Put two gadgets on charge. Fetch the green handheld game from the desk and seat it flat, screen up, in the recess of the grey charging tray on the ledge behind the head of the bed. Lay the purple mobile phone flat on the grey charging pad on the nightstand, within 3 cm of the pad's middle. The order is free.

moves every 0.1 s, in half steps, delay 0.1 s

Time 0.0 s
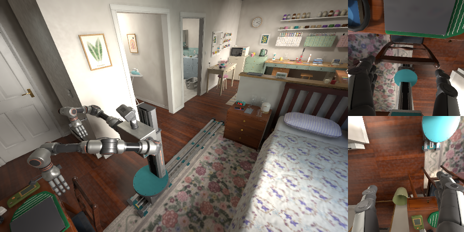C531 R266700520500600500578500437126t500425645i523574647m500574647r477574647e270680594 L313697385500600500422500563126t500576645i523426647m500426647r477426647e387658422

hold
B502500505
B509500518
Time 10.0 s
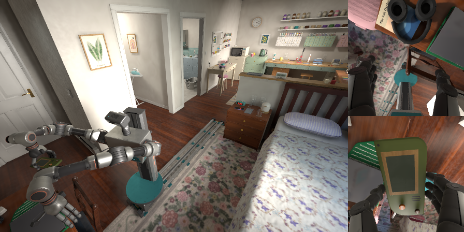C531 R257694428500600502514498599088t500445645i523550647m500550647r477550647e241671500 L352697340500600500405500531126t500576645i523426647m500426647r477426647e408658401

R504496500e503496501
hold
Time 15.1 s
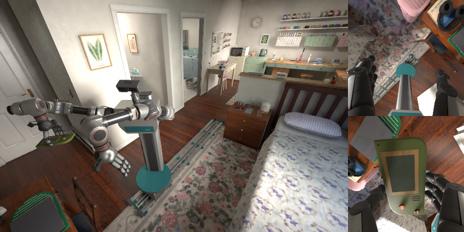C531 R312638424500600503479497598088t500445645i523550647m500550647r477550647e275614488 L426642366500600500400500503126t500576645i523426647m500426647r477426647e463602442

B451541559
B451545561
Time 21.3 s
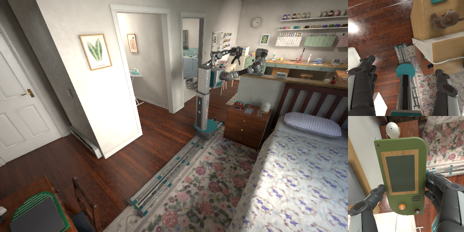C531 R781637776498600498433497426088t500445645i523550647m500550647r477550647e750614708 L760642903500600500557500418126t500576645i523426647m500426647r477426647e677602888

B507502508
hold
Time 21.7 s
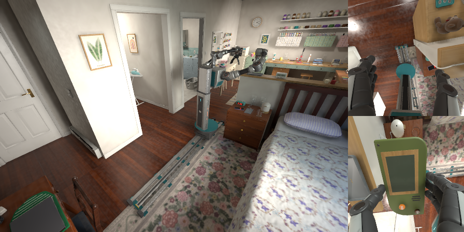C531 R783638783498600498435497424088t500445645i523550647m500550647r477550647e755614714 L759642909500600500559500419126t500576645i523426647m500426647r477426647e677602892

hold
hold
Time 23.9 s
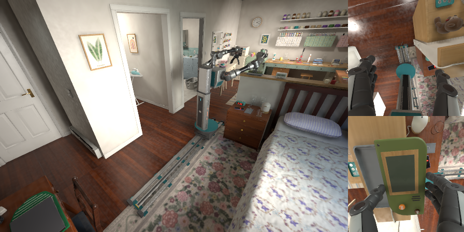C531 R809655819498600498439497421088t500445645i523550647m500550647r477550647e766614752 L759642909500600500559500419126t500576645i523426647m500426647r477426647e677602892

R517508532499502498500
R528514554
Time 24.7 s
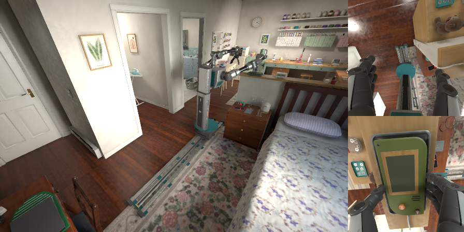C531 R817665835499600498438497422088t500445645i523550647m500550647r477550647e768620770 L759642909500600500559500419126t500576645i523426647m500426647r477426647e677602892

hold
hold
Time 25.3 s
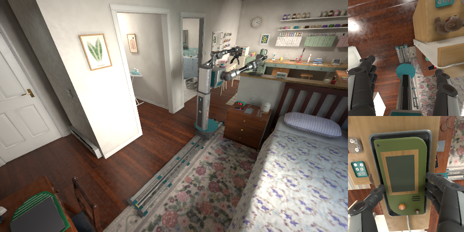C531 R817666834499600498438498422088t500445645i523550647m500550647r477550647e768620769 L759642909500600500559500419126t500576645i523426647m500426647r477426647e677602892

R500494500t500499500i500502500m500501500r500501500
R500484500t500498500i500502500m500502500r500502500
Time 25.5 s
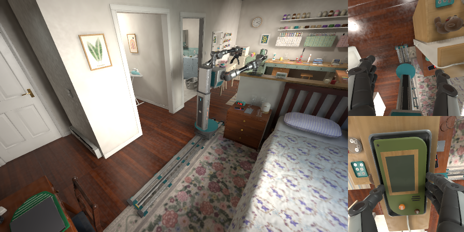C531 R816665834499600498438498422090t500444645i523551647m500551647r477551647e768620769 L759642909500600500559500419126t500576645i523426647m500426647r477426647e677602892

R494472496t500498500i500503500m500503500r500503500
R474464474500498500500t500495500i500507500m500507500r500507500
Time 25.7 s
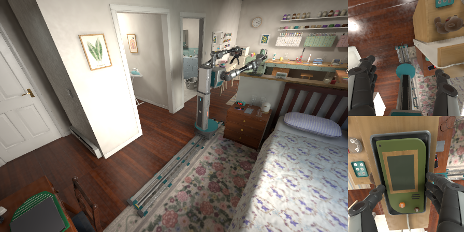C531 R816663834499600498438498422091t500443645i523552647m500552647r477552647e767619770 L759642909500600500559500419126t500576645i523426647m500426647r477426647e677602892

R451462446500496500500i500507500m500507500r500507500
R430474420500494500500e491476385
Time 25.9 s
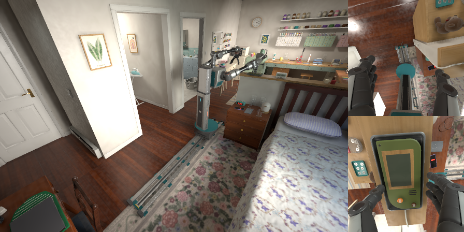C531 R814660832499600498438498421095t500442645i523554647m500554647r477554647e767617766 L759642909500600500559500419126t500576645i523426647m500426647r477426647e677602892

R415490405501494502500e485484368
R409506400501494502500
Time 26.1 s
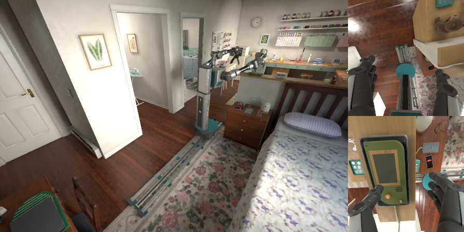C531 R807657824500600498440498420101t500439645i523558647m500558647r477558647e766614753 L759642909500600500559500419126t500576645i523426647m500426647r477426647e677602892

R409520405499494503500r500501500
R416546413499492503500
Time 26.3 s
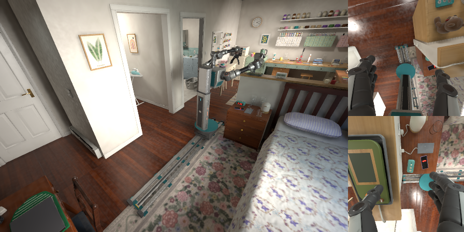C531 R797657812500600499442499419102t500439645i523559647m500559647r477559647e764614738 L758642909500600500559500419126t500576645i523426647m500426647r477426647e677602892

R424570422499492503500
R438596436497494503500e484552422
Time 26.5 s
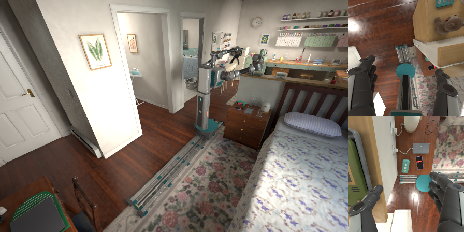C531 R787662802501600499444499417103t500439645i523559647m500559647r477559647e762618725 L758642909500600500559500419126t500576645i523426647m500426647r477426647e677602892

R451614453499494503500e487552441
R463624467500494504500e493556455
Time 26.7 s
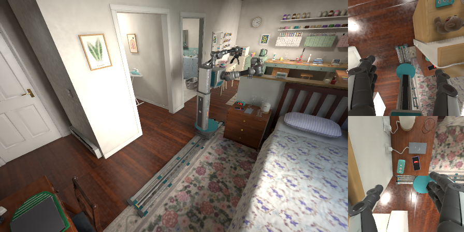C531 R779675794500600498447499415103t500439645i523559647m500559647r477559647e760627713 L758642909500600500559500419126t500576645i523426647m500426647r477426647e677602892

R471628475499496503500e496552469
R474628478499496503500e497546477
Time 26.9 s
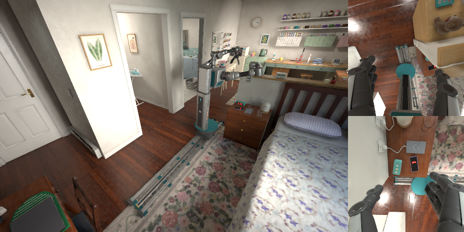C531 R775690790500600498449498414103t500439645i523559647m500559647r477559647e759633709 L758642909500600500559500419126t500576645i523426647m500426647r477426647e677602892

R474628478501496502500e498554479
R474628478500496500500e499554481
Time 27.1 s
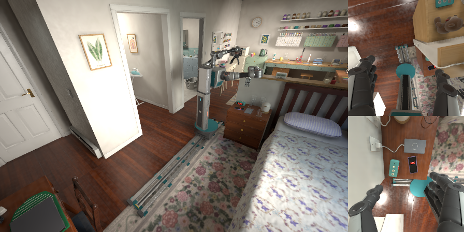C531 R773701789499600498450497414103t500439645i523559647m500559647r477559647e759636708 L759642909500600500559500419126t500576645i523426647m500426647r477426647e677602892

R474628478500496500500
R475626480500496500500
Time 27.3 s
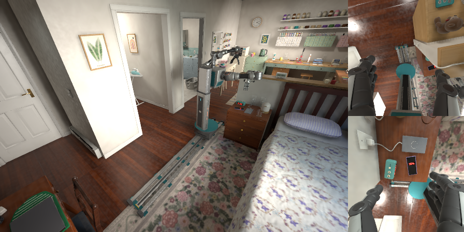C531 R769719785499600497452497413103t500439645i523559647m500559647r477559647e760644707 L759642909500600500559500419126t500576645i523426647m500426647r477426647e677602892

R475626480502496499500e502546495
R474626478502494499500
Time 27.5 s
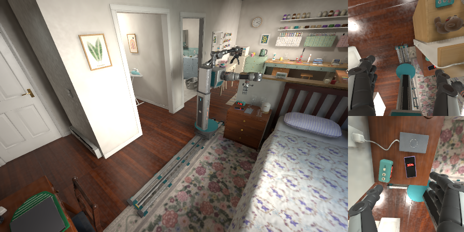C531 R767730784499600497452497412103t500439645i523559647m500559647r477559647e760646707 L759642909500600500559500419126t500576645i523426647m500426647r477426647e677602892

R473626476
R475620480500496500500e508548516
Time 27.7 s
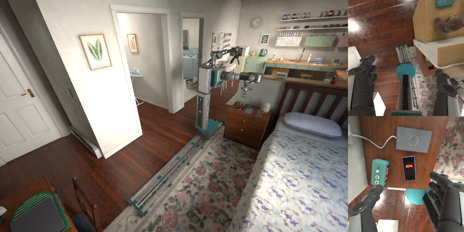C531 R764748781499600498455497411103t500439645i523559647m500559647r477559647e761654708 L759642909500600500559500419126t500576645i523426647m500426647r477426647e677601892

R478608483500496500500e511544522
R483582485
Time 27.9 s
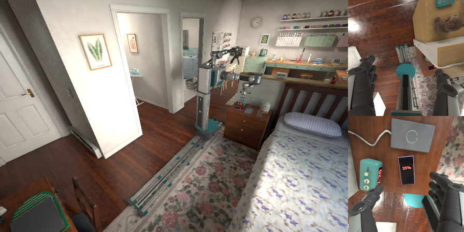C531 R762758779499600497456497410103t500439645i523559647m500559647r477559647e762657709 L758642909500600500559500419126t500576645i523426647m500426647r477426647e677602892

R490552491502498499500
R493526494
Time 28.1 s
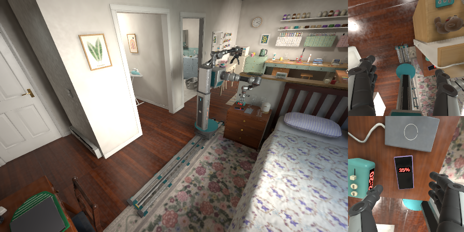C531 R760768777499600497457497410103t500439645i523559647m500559647r477559647e763661712 L759642909500600500559500419126t500576645i523426647m500426647r477426647e677602892

hold
hold
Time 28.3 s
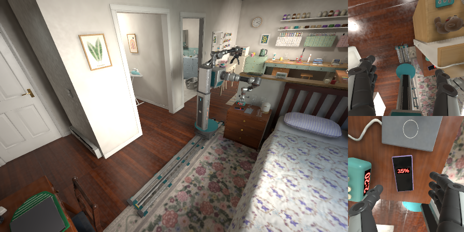C531 R759771777499600498457498410103t500439645i523559647m500559647r477559647e763662712 L759642909500600500559500419126t500576645i523426647m500426647r477426647e677602892

hold
R500516504t500503500i500497500m500498500r500498500
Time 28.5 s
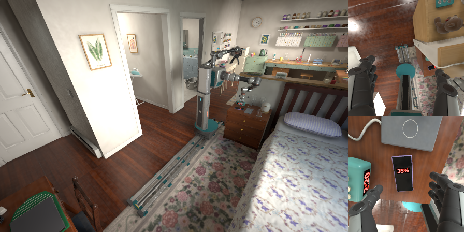C531 R759771776499600498457498410103t500439645i523559647m500559647r477559647e763662712 L758642909500600500559500419126t500576645i523426647m500426647r477426647e677602892

R496538506t500506500i500495500m500495500r500496500e506524515
R493560509t500505500r500496500e509538529
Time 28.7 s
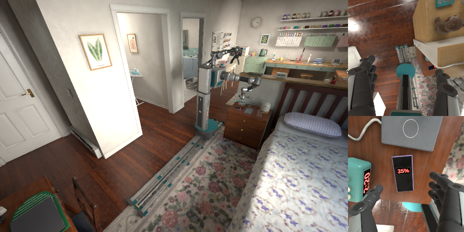C531 R759774777499600498457498410101t500440645i523558647m500558647r477559647e764664714 L758642909500600500559500419126t500576645i523426647m500426647r477426647e677602892

R492578512i500495500m500495500r500496500
R495580509t500502500i500496500m500496500r500495500
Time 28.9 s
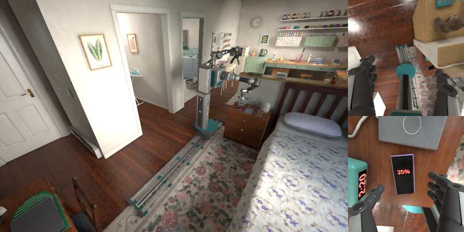C531 R758779778499600498457498410095t500443645i523555647m500555647r477556647e764667716 L758642909500600500559500419126t500576645i523426647m500426647r477426647e677602892

R495570504t500502500
R497548503t500503500
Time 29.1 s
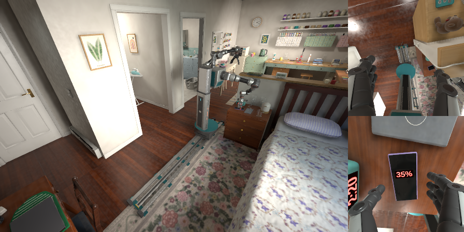C531 R757789779499600498457497410092t500443645i523553647m500553647r477554647e766672721 L759642909500600500559500419126t500576645i523426647m500426647r477426647e677602892

R500528500t500500499r500499500
R500512500t500504500i500497500m500497500r500498500
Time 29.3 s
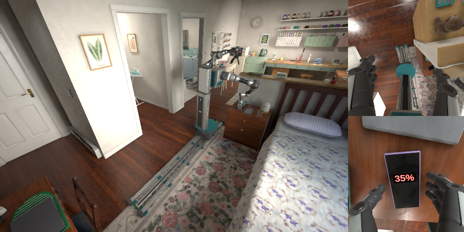C531 R757794779499600498457498410090t500444645i523552647m500552647r477552647e766675724 L759642909500600500559500419126t500576645i523426647m500426647r477426647e677602892

Rt500500501i500499500m500499500r500499500
Rt500502500i500501500m500501500
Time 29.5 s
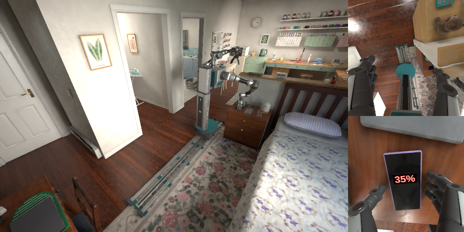C531 R757795779500600499457499410089t500445645i523551647m500551647r477552647e766676724 L758641909500600500559500419126t500576645i523426647m500426647r477426647e677602892

Rt500502500i500501500m500501500
Rt500504500i500497500m500497500r500497500
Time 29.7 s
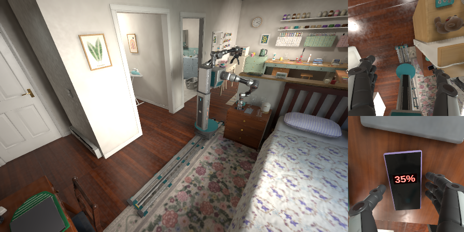C531 R757795779500600499457499410088t500446645i523551647m500551647r477552647e766676724 L758642909500600500559500419126t500576645i523426647m500426647r477426647e677602892

Rt500509500i500491500m500491500r500491500
Rt500513500i500488500m500488500r500488500
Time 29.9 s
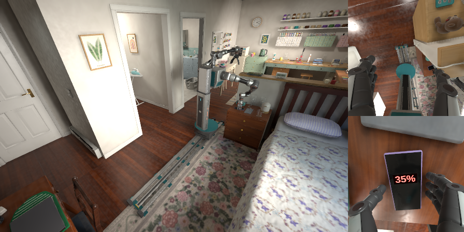C531 R757795780500600499457499410088t500446644i523551646m500551647r477552647e766676724 L758642909500600500559500419126t500576645i523426647m500426647r477426647e677602892

Ri500488500m500488500r500488500
Rt500511500i500488500m500488500r500488500
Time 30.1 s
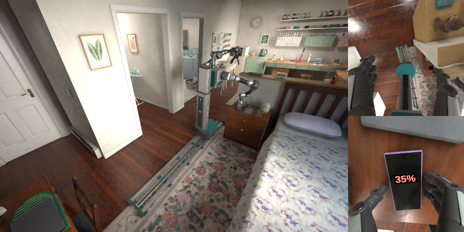C531 R757795780499600499457499410080t500448644i523545646m500546646r477546646e766676724 L758642909500600500559500419126t500576645i523426647m500426647r477426647e677602892

Rt500509500i500501500m500495500r500495500
Rt500497500m500499500r500495500
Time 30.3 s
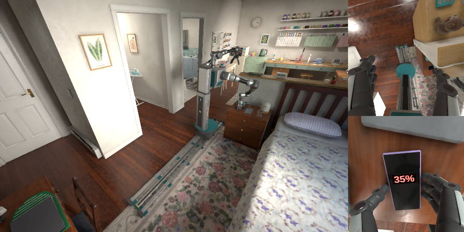C531 R757795780499600499457499410070t500452644i523539647m500540647r477540647e766676724 L758642909500600500559500419126t500576645i523426647m500426647r477426647e677602892

Rt500501501i500499500m500499500r500499500
Rt500504501i500495500m500497500r500497500
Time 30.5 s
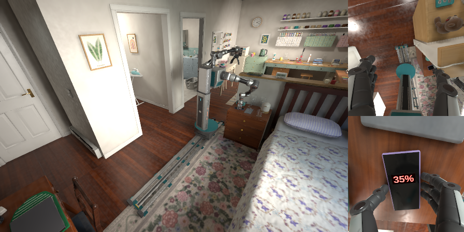C531 R757795780499600498457498410069t500453644i523541646m500540647r477540647e766676724 L758642909500600500559500419126t500576645i523426647m500426647r477426647e677602892

Rt500508501i500493500m500496500r500496500
Rt500508500i500495500
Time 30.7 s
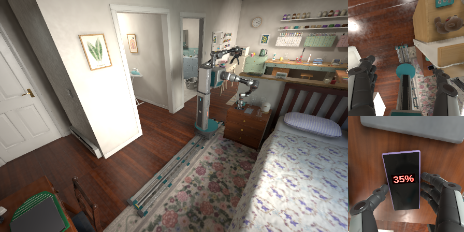C531 R757795779499600499457499410070t500452645i523540647m500539646r477539646e766676724 L758642909500600500559500419126t500576645i523426647m500426647r477426647e677602892

Rt500509500i500495500m500494500r500494500
R501504497
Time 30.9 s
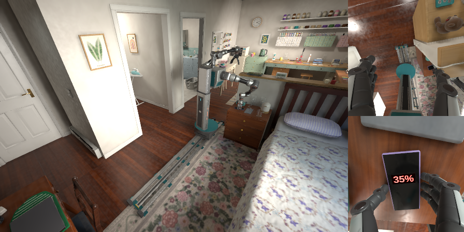C531 R757795780499600499457499410069t500453645i523539647m500539647r477539647e766676724 L758642909500600500559500419126t500576645i523426647m500426647r477426647e677602892

R501492497
R502476495498502501500
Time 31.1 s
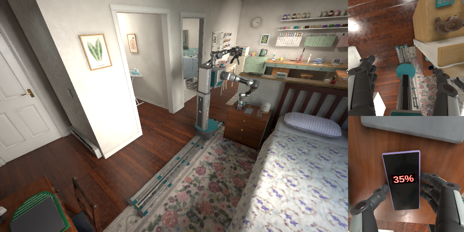C531 R757795780499600499457499410068t500453645i523539647m500539647r477539647e766676724 L758642909500600500559500419126t500576645i523426647m500426647r477426647e677602892

R515448488498514501500
R526430479500530500500t500510499
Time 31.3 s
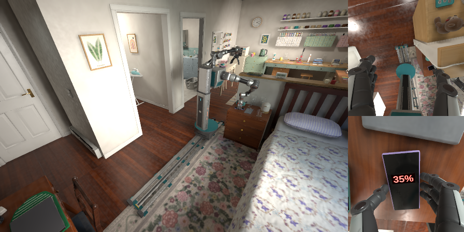C531 R757793779499600498457498410068t500453645i523538647m500538647r477538647e765675723 L759642909500600500559500419126t500576645i523426647m500426647r477426647e677602892

R538438470500544500500
R545456463500554500500e480472454
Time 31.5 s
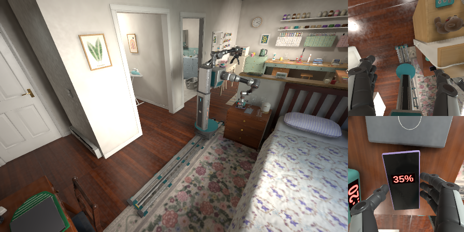C531 R760785777499600498447498415068t500453645i523538647m500538647r477538647e764670717 L759642909500600500559500419126t500576645i523426647m500426647r477426647e677602892

R546474465500558500500e484478465
R539488469500558500500
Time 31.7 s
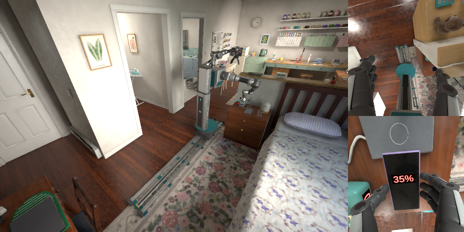C531 R765780773499600498431498428068t500453645i523539647m500539647r477539647e762667711 L758641909500600500559500419126t500576645i523426647m500426647r477426647e677602892

R533498474500558500500
R527506476500558500500
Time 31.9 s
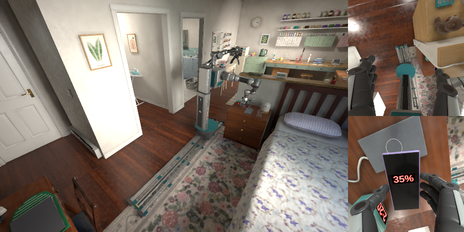C531 R771779769498600499413498451068t500453645i523539647m500539647r477539647e759666707 L759642909500600500559500419126t500576645i523426647m500426647r477426647e677602892

R526512479500558500500
R528512478500558500500
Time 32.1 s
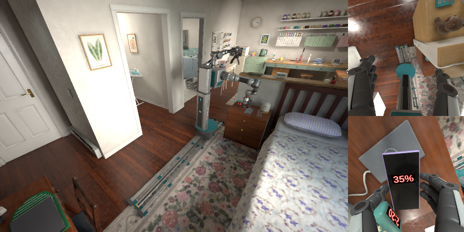C531 R773779767498600499406498466068t500453645i523539647m500539647r477539647e759666707 L759642909500600500559500419126t500576645i523426647m500426647r477426647e677602892

R526512479500558500500
R526512479499558498500
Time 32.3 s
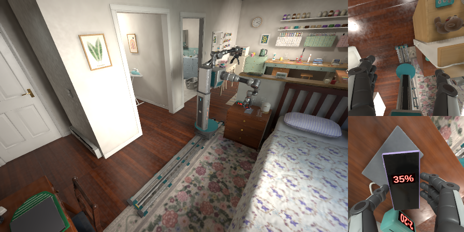C531 R776781764497600500401497489068t500453645i523539647m500539647r477539647e758667706 L759642909500600500559500419126t500576645i523426647m500426647r477426647e677602892

R525512477499558498500
R526512479500556500500e501500502
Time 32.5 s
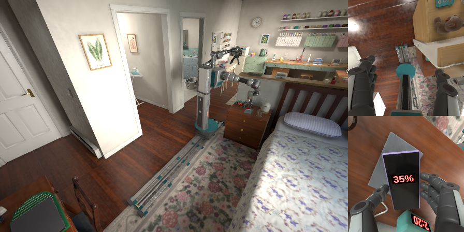C531 R779782762498600500401498511068t500453645i523539647m500539647r477539647e758667705 L759642909500600500559500419126t500576645i523426647m500426647r477426647e677602892

R524512480500554500500
R523510482500552500500
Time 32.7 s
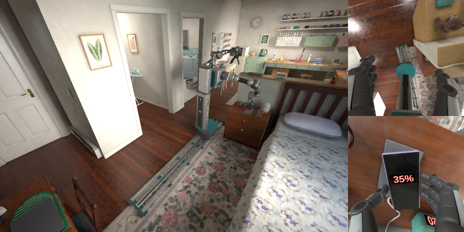C531 R782784759498600501406498533068t500453645i523539647m500539647r477539647e758668705 L759642909500600500559500419126t500576645i523426647m500426647r477426647e677602892

R518508486500540500500
R512504491499526498500
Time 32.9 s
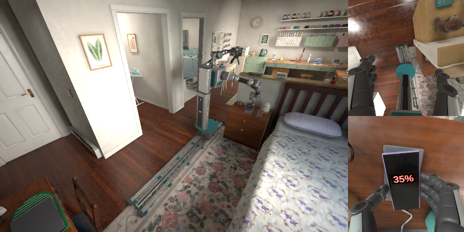C531 R785785757498600501415497552068t500453645i523539647m500539647r477539647e758668705 L759642909500600500559500419126t500576645i523426647m500426647r477426647e677602892

R505500496499512498500
hold
